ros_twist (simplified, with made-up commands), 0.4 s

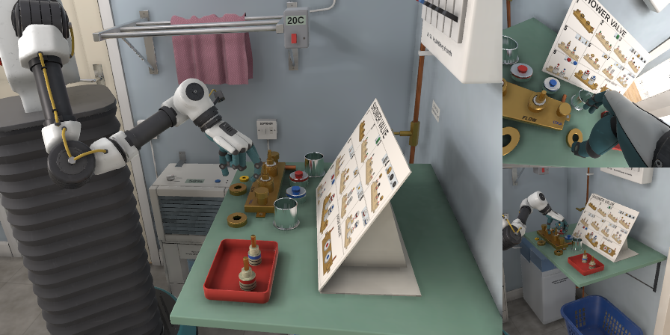R 368 -418 122, 0 -1 -100, 64 -77 1, 66, tips 15 6 125, 24 87 126, 6 87 125, -10 40 66, -21 39 59. Base. Camera 10 -1321 592, 36 83 -43, 90 -42 -7

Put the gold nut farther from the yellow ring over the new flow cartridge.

twist: {linear: {x: -0.061, y: -0.050, z: -0.138}, angular: {x: 0.00, y: 0.00, z: 0.35}}
gripper: {position: 0.067}
thumb: {thumb_x: 0.000, thumb_y: 0.000, thumb_z: 0.000}
index: {index_x: 0.000, index_y: 0.000, index_z: 0.000}
middle: {middle_x: 0.000, middle_y: 0.000, middle_z: 0.000}
ring: {ring_x: 0.000, ring_y: 0.000, ring_z: 0.000}
little: {little_x: 0.000, little_y: 0.000, little_z: 0.000}
cmd_vel: {linear: {x: 0.000, y: 0.000}, angular: {z: 0.000}}
